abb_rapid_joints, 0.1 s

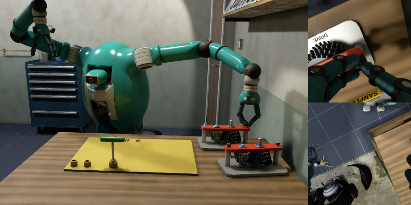R joints 107 72 -46 115 126 -115 -11, 315 -198 402, 0 0 -100, 0 100 0, 126, tips 0 -75 146, 12 74 147, -12 74 147. L joints 108 131 -133 63 -66 72 33, 82 791 115, 0 0 -100, 4 100 0, 1, tips 0 10 146, 12 -8 146, -12 -7 146. Torso joints 480. Base. Camera 1347 933 507, -87 -42 -24, -44 90 1
T_ROB_R: MoveAbsJ [106.7,71.8,-46.2,114.6,126.0,-114.9,-10.7], vmax, fine, tool0;
T_ROB_R: g_MoveTo 126.1;
T_ROB_R: Set_thumb [0.0,-74.9,145.6];
T_ROB_R: Set_index [11.5,73.6,146.7];
T_ROB_R: Set_middle [-11.5,73.6,146.7];
T_ROB_L: MoveAbsJ [107.9,131.0,-132.7,63.4,-65.8,71.6,33.0], vmax, fine, tool0;
T_ROB_L: g_MoveTo 0.7;
T_ROB_L: Set_thumb [0.0,10.2,145.6];
T_ROB_L: Set_index [11.5,-7.7,146.3];
T_ROB_L: Set_middle [-11.5,-7.4,145.9];
Set_torso [479.8];
Set_base [0.0,0.0,0.0];

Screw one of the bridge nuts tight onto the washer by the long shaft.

T_ROB_R: MoveAbsJ [106.4,71.8,-46.3,114.7,125.9,-114.8,-10.8], vmax, fine, tool0;
T_ROB_L: MoveAbsJ [111.3,132.4,-132.7,63.8,-69.3,73.0,5.8], vmax, fine, tool0;
T_ROB_L: g_MoveTo 0.0;
T_ROB_L: Set_thumb [0.0,3.0,142.2];
T_ROB_L: Set_index [11.5,-1.7,143.9];
T_ROB_L: Set_middle [-11.5,-1.7,144.1];
Set_base [-0.1,0.2,0.0];
